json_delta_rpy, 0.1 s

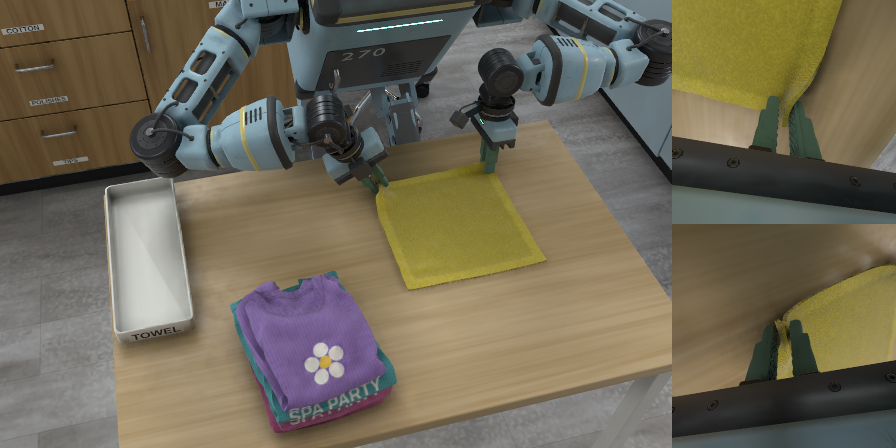R 365 -86 807, -1 50 -86, -1 86 50, 14. L 364 145 806, 14 0 -99, -99 0 -14, 12. Base. Camera 1327 -414 1828, -64 16 -75, 24 97 1

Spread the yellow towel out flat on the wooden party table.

{"right": {"position": {"x": -0.3, "y": -1.8, "z": 0.8}, "rotation": {"roll": -1.1, "pitch": 0.1, "yaw": 0.0}, "grip": 0.21}, "left": {"position": {"x": -0.2, "y": -0.1, "z": 0.6}, "rotation": {"roll": -0.2, "pitch": 0.0, "yaw": 0.0}, "grip": 0.26}}
